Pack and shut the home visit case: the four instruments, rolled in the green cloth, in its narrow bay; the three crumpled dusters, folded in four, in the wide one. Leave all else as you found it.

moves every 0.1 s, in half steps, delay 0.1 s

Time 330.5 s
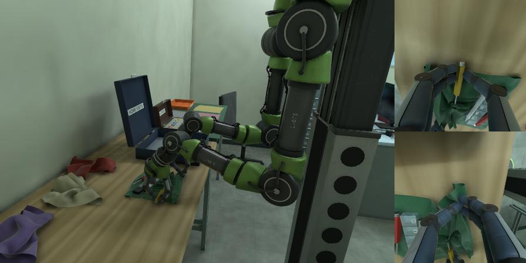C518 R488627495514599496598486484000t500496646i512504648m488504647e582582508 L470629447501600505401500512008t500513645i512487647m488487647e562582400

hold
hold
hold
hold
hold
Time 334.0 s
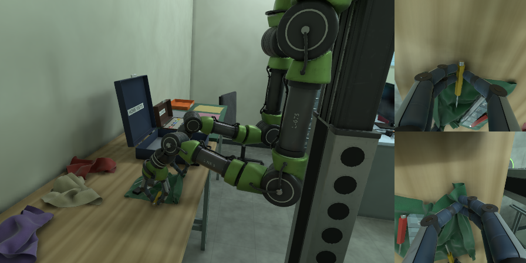C518 R488627495514599496598486484000t500496646i512504648m488504647e582582508 L469628443501600505401500512008t500513645i512487647m488487647e562582399

hold
hold
hold
hold
hold
L501496497
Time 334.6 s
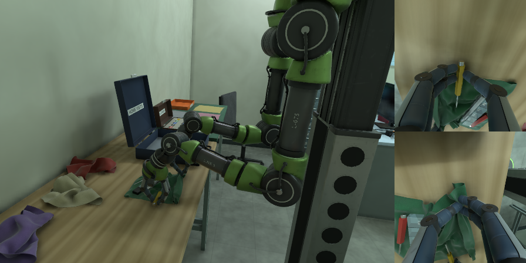C518 R488627495514599496598486484000t500496646i512504648m488504647e582582508 L469628443501600505401500512008t500513645i512487647m488487647e562582399

L501494497
L498490494
L496486495
L494482494
L494480494
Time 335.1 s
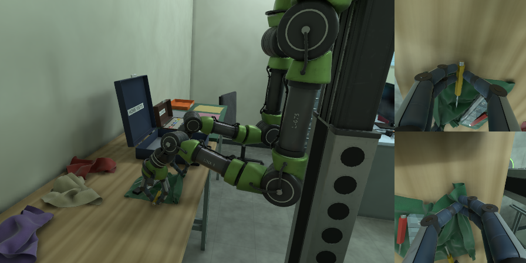C518 R488627495514599496598486484000t500496646i512504648m488504647e582582508 L468627442501600505401500511008t500513645i512487647m488487647e562582399

L492478496
L491476499
L492476501
L492478502
L496484501
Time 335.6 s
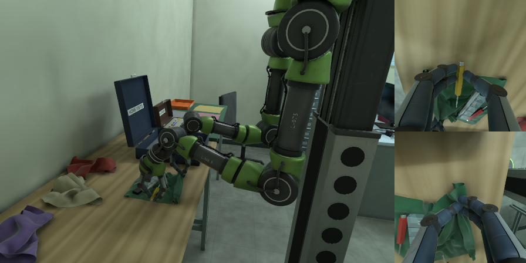C518 R488627495514599496598486484000t500496646i512504648m488504647e582582508 L466623442501600505401500511008t500513645i512487647m488487647e560582400

L496488501
hold
hold
hold
hold
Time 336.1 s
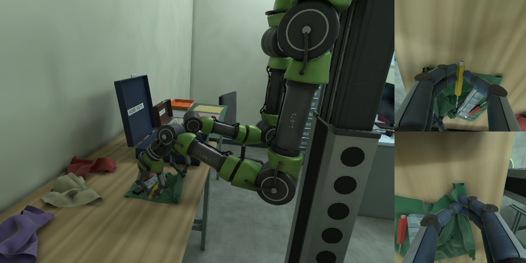C518 R488627495514599496598486484000t500496646i512504648m488504647e582582508 L465621442501600505401500512008t500513645i512487647m488487647e559582401

hold
hold
hold
hold
hold
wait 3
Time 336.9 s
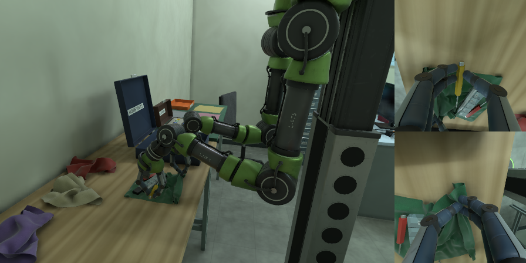C518 R488627495514599496598486484000t500496646i512504648m488504647e582582508 L465621442501600505401500512008t500513645i512487647m488487647e559582401

hold
hold
hold
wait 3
L504498492500498500500
L507498481500494500500
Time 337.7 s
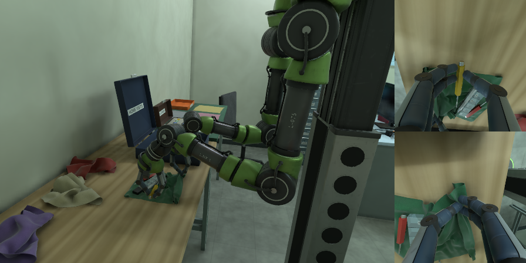C518 R488627495514599496598486484000t500496646i512504648m488504647e582582508 L465621442501600505401500512008t500513645i512487647m488487647e559582401

L511498461498488501500
L515498443498482501500
L519498422498476501500
L522500411498472501500
L524502402498470501500
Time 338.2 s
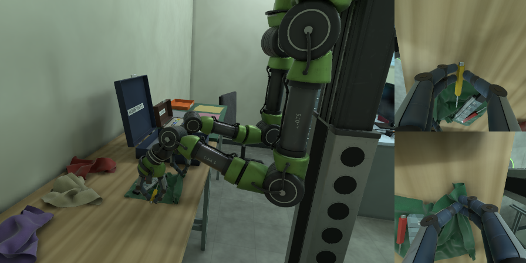C518 R488627495514599496598486484000t500496646i512504648m488504647e582582508 L468621430500600505400500499008t500513645i512487647m488487647e565582398

L525504400498470501500
L525508402498470501500
L526512404498470501500
L526518410497472499500
L523522419497474499500
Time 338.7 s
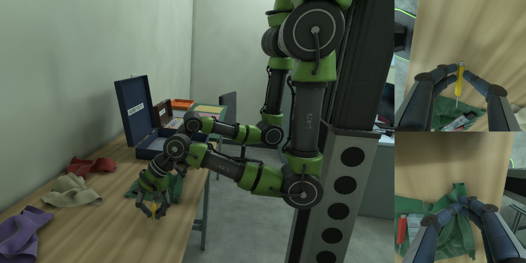C518 R488627495514599496598486484000t500496646i512504648m488504647e582582508 L472622412499600504402500480008t500513645i512487647m488487647e573581397

L518524438498480501500
L513526456498486501500
L509526476
L505524490500496500500
L503520497
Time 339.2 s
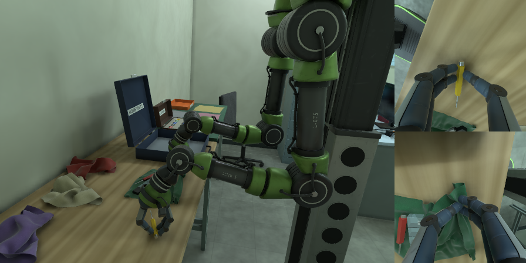C518 R488627495514599496598486484000t500496646i512504648m488504647e582582508 L475627402499600503405500469008t500513645i512487647m488487647e578581398

L502514499
hold
hold
hold
hold
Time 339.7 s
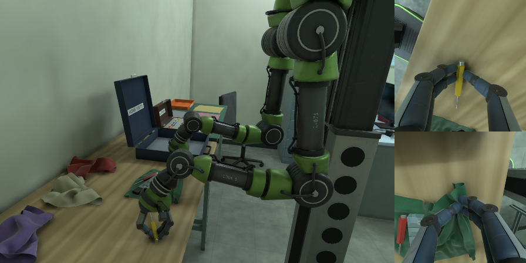C518 R488627495514599496598486484000t500496646i512504648m488504647e582582508 L475630401499600504405500468008t500513645i512487647m488487647e578581398

Lt500489496i500509497m500510496
Lt500495499i500504499m500504499
Lt500501500i500499500m500499500
Lt500502500i500498500m500498500
Lt500503500i500497500m500497500
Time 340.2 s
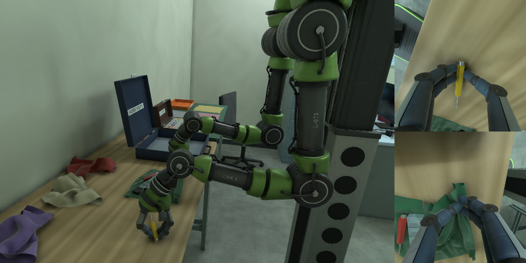C518 R488627495514599496598486484000t500496646i512504648m488504647e582582508 L475630401499600504405500468011t500514645i512486647m488486647e578581398

Lt500504500i500496500m500496500
Lt500509500i500490500m500491500
Li500489500
Lt500505500i500489500
Li500492500
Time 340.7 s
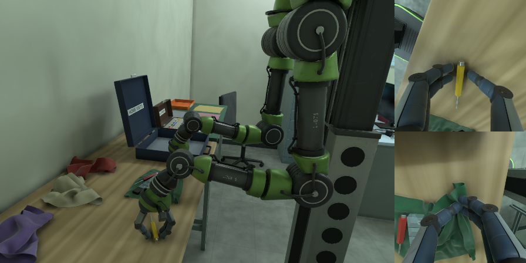C518 R488627495514599496598486484000t500496646i512504648m488504647e582582508 L475630401499600504405500468028t500523645i512478646m488478647e578581398

hold
hold
Li500499500
Li500501500
Lt500498500i500499500m500502500
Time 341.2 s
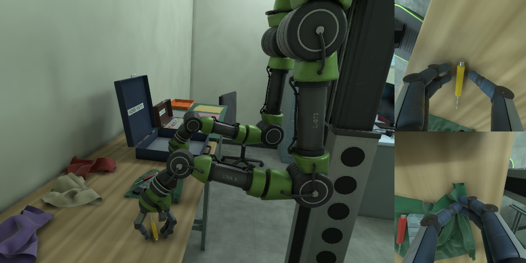C518 R488627495514599496598486484000t500496646i512504648m488504647e582582508 L475630401499600504405500468032t500524645i512473646m488477647e578581398

Lt500495499i500503500m500504499
Lt500501500i500504500m500500499
Lt500502500i500505500m500499500
Li500504500
Li500503500
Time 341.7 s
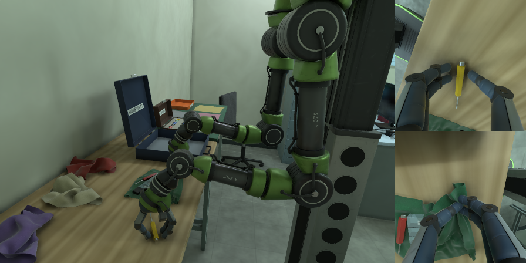C518 R488627495514599496598486484000t500496646i512504648m488504647e582582508 L475630401499600504405500468029t500524645i512477646m488477647e578581398

L502496499t500504500i500498500m500497500
L502488499i500497500m500497500
L501478502i500496500
L493466511500504500500t500501500
L484458524500508500500
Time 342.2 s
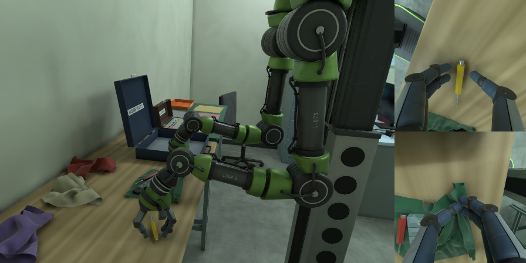C518 R488627495514599496598486484000t500496646i512504648m488504647e582582508 L475628402499600504405500468035t500527645i512475646m488475647e578581398

L467456542500514500500
L456462558500520500500
L442472575500524500500
L436482583500528500500
L432486589500528500500
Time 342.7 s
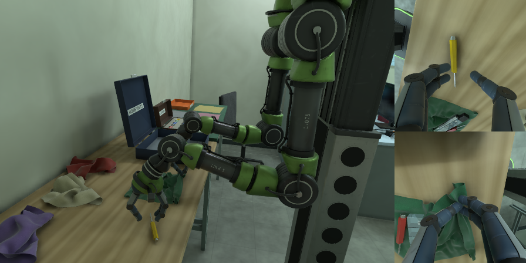C518 R488627495514599496598486484000t500496646i512504648m488504647e582582508 L467621412499600503402500480036t500527645i512474646m488474647e570582398

L430490591500530500500
L433494593501530502500
L436500596503532501500
L440508597503534501500
L444516595502534499500
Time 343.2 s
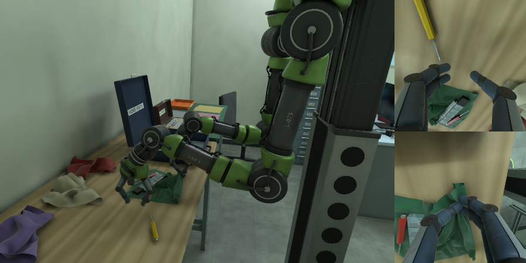C518 R488627495514599496598486484000t500496646i512504648m488504647e582582508 L453620430500600503400500501036t500527645i512474646m488474647e553582402

L451520589500532500500
L458520578501528502500
L469514560501522502500
L479508540503516501500
L488504523
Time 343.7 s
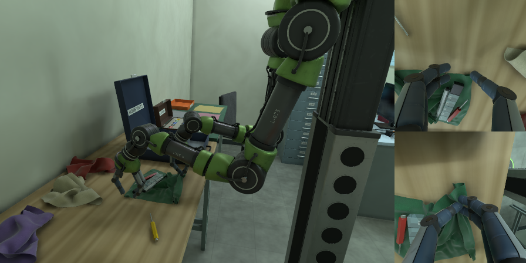C518 R488627495514599496598486484000t500496646i512504648m488504647e582582508 L443624447501600503402500522036t500527645i512474646m488474647e539579409

hold
hold
L502498499
hold
hold
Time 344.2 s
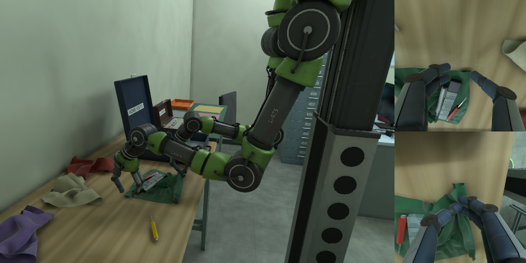C518 R488627495514599496598486484000t500496646i512504648m488504647e582582508 L443624448501600504403500524036t500527645i512474646m488474647e539578409

hold
hold
hold
hold
hold
hold
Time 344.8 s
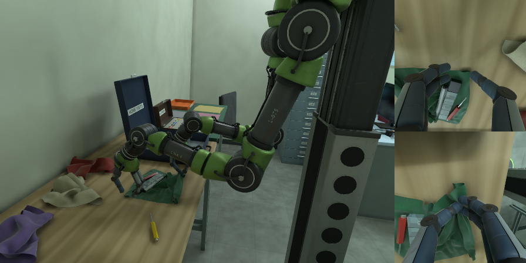C518 R488627495514599496598486484000t500496646i512504648m488504647e582582508 L443624448501600504403500523036t500527645i512474646m488474647e539579409

hold
hold
hold
hold
hold
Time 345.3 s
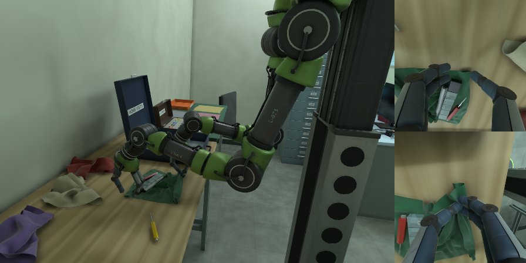C518 R488627495514599496598486484000t500496646i512504648m488504647e582582508 L443624448501600504403500523036t500527645i512474646m488474647e539579409

hold
hold
L505502509498502501500
L510506518498506501500
L515514529498510501500
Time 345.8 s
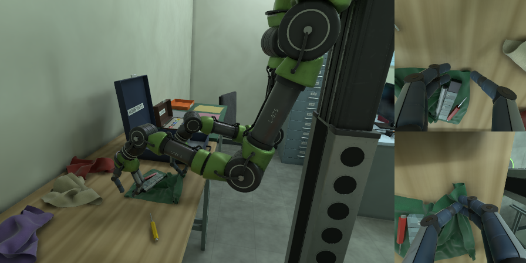C518 R488627495514599496598486484000t500496646i512504648m488504647e582582508 L443624449501600503403500524036t500527645i512474646m488474647e539579409

L518518536498512501500
L517522534498510501500
L515520529
L512516524498504501500
L511510522
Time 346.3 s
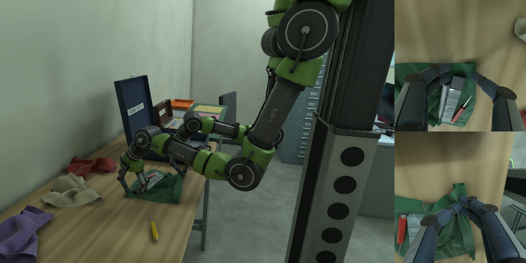C518 R488627495514599496598486484000t500496646i512504648m488504647e582582508 L446629456501600502405500530036t500527645i512474646m488474647e540579411

L512504524500502500500
L514502523500502500500
L511500522
L509500516500502500500
hold
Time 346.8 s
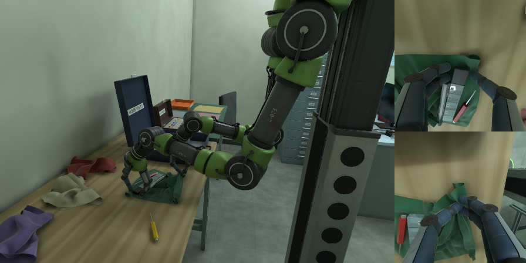C518 R488627495514599496598486484000t500496646i512504648m488504647e582582508 L448630460501600501405500531036t500527645i512474646m488474647e540578412

hold
L503498501
hold
hold
hold
Lt500495500i500504500m500505500
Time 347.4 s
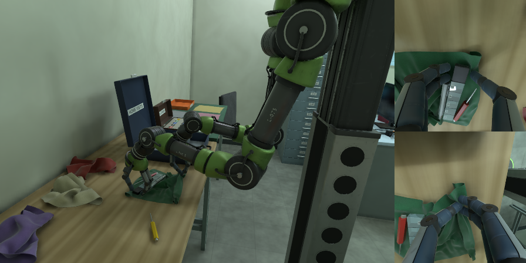C518 R488627495514599496598486484000t500496646i512504648m488504647e582582508 L448630461501600501405500532036t500527645i512474646m488474647e540578412

hold
Li500504500m500505500
Lt500495500i500504500m500505500
Lt500501500i500504500m500501500
Lt500501500i500504500
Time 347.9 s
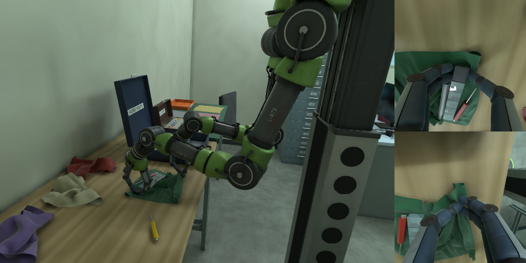C518 R488627495514599496598486484000t500496646i512504648m488504647e582582508 L448629461501600501405500532028t500523645i512478646m488478647e540578412

Li500504500
Li500504500
Li500505500
Lt500492498i500505499m500507498
Lt500483494i500511496m500514496
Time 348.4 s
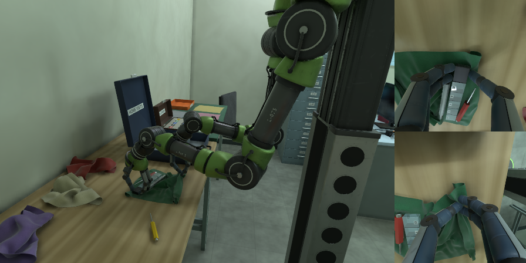C518 R488627495514599496598486484000t500496646i512504648m488504647e582582508 L448629461501600501405500532027t500524646i512482647m488479647e540578412

Lt500475490i500517493m500519493
Lm500519493
Li500517493
hold
hold
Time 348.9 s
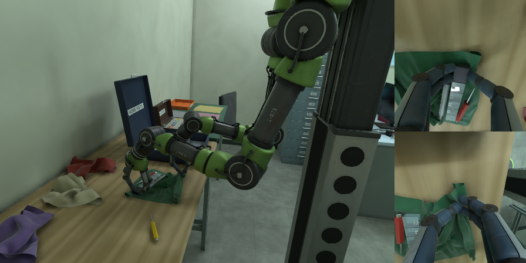C518 R488627495514599496598486484000t500496646i512504648m488504647e582582508 L448630461501600501405500532022t500521645i512483647m488481646e540578412

hold
hold
hold
L502496499
L502492499
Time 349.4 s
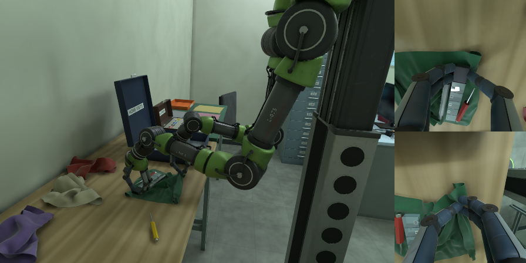C518 R488627495514599496598486484000t500496646i512504648m488504647e582582508 L448630461501600501405500532022t500521645i512483647m488481646e540578412

L502486499
L501480497
L501474497
L501470497
L501470497
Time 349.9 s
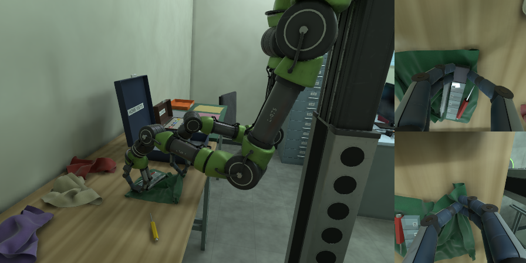C518 R488627495514599496598486484000t500496646i512504648m488504647e582582508 L448627460501600501405500532022t500521645i512483647m488481646e540578412

L501472497
L499478498
L502484499
hold
hold
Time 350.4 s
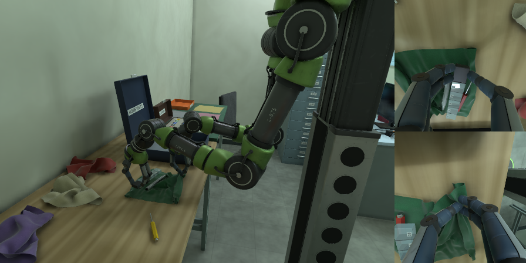C518 R488627495514599496598486484000t500496646i512504648m488504647e582582508 L448622460501600501405500532022t500521645i512483647m488481646e539578412

hold
hold
hold
hold
hold
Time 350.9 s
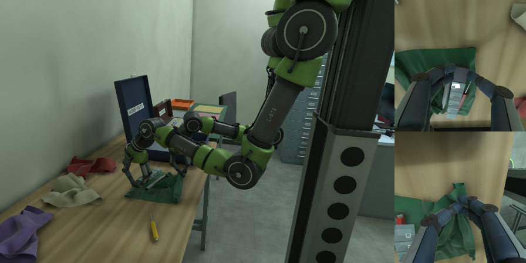C518 R488627495514599496598486484000t500496646i512504648m488504647e582582508 L448622460501600501405500532022t500521645i512483647m488481646e539578412

hold
hold
hold
hold
hold
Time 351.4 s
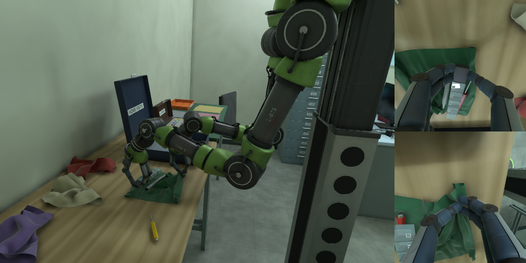C518 R488627495514599496598486484000t500496646i512504648m488504647e582582508 L448622460501600501405500532022t500521645i512483647m488481646e539578412

hold
hold
hold
hold
hold
